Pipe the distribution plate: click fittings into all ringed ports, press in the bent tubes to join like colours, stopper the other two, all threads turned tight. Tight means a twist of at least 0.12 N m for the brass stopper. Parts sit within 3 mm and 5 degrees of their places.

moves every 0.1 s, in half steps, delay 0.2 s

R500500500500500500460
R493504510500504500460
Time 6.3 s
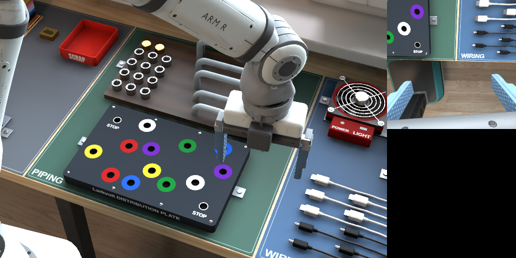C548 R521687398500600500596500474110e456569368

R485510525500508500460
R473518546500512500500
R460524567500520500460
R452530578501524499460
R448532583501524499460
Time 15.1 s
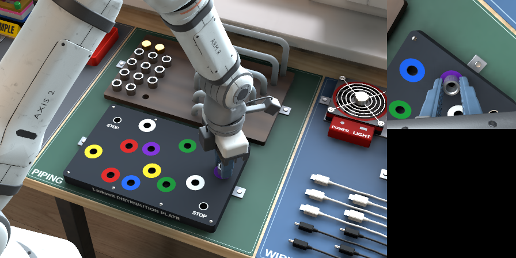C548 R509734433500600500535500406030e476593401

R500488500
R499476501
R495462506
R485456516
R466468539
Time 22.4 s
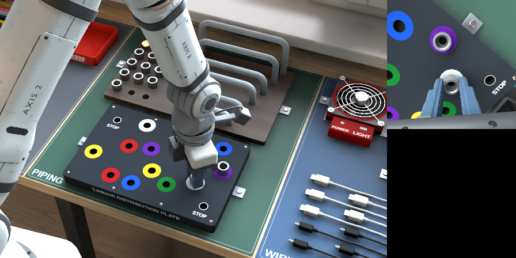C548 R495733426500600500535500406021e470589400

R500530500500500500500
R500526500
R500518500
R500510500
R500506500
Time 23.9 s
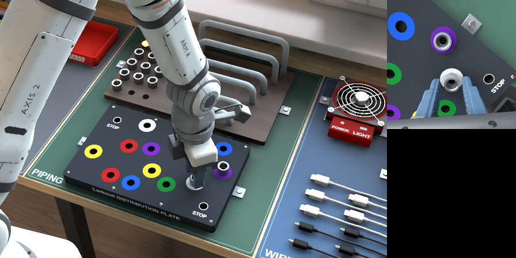C548 R495729426500600500535500406030e468586398

R462472555
R450490574
R445504586
R441512587
R441514587
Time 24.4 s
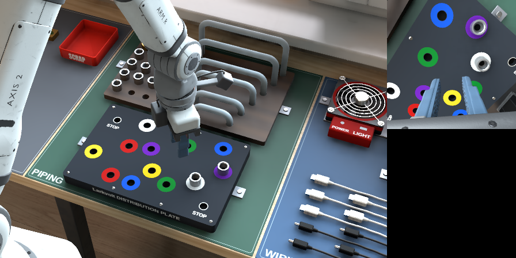C548 R484723442501600500535500406030e458584404

R444512587
R444512587
R441512587
R441512587
R441512587
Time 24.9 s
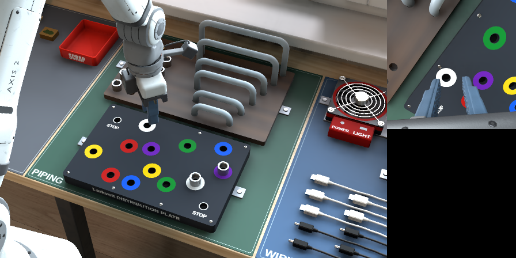C548 R468727466501600500535499406030e449590417

R444512587
R446512581
R452510573
R462508555
R476504535
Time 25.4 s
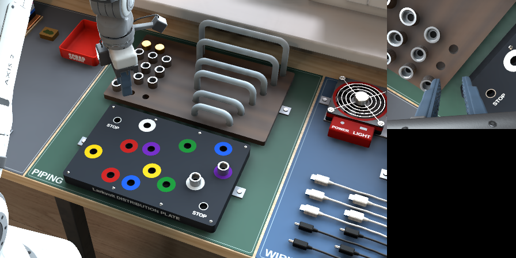C548 R453730488501600500535499406030e440600429

R491502516
R499500504
hold
hold
R499510499
R499520499
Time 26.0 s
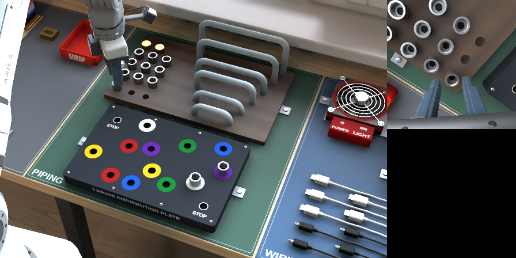C548 R450731493500600500535500406030e438602432

R500524500
R500520500
R501514499
R500506500
hold
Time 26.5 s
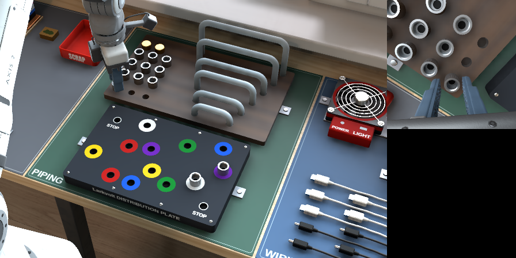C548 R450736493500600500535500406030e439606434

R500500500500500500470
hold
hold
hold
hold
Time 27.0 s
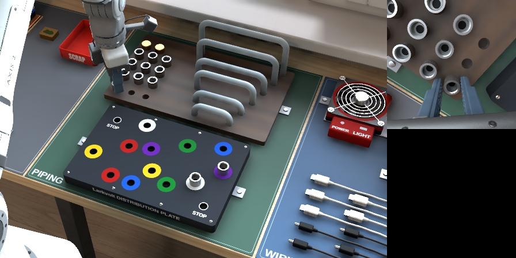C548 R450736493500600500535500406021e439606434

hold
R500496500
R500482500
R501468496
R508466480
R517476461
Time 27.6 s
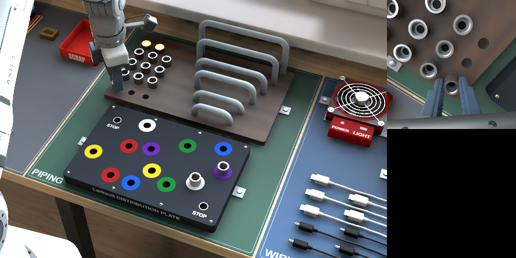C548 R450734493500600500535500406021e438603432

R529486440
R538494418
R540498407
R542500405
R542500405
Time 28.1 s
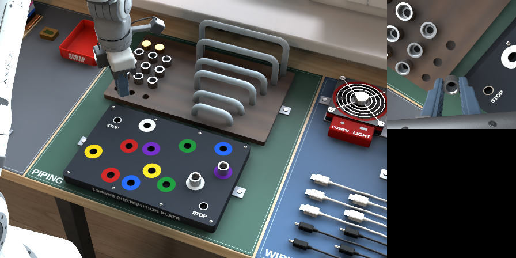C548 R457729478500600500535500406021e443594423

R545500405
R543500404
R543500404
R543498406
R543498406
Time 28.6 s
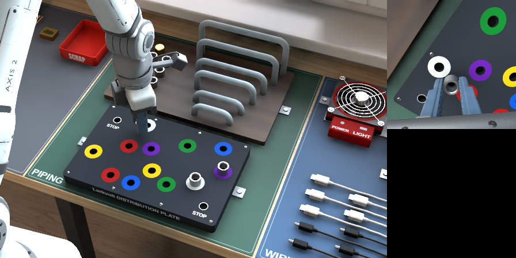C548 R469729452500600500535500406021e452587412

R539500411
R537500419
R528498441
R517500461
R508500483
